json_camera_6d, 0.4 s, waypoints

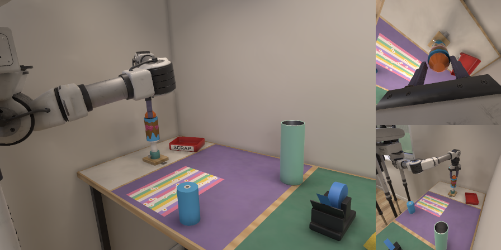R -162 -49 1085, 8 97 25, -18 -23 96, 58. Base. Camera 1232, -7 -96 -25
{"arm": {"position": [-0.162, -0.049, 1.085], "rotation": [-0.981, 0.119, -0.153, -0.177, -0.233, 0.956], "gripper": 0.058}, "base": [0.000, 0.000, 0.000]}

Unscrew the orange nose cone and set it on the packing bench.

{"arm": {"position": [-0.162, -0.049, 1.085], "rotation": [-0.696, -0.129, 0.706, 0.714, -0.227, 0.662], "gripper": 0.058}, "base": [0.000, 0.000, 0.000]}
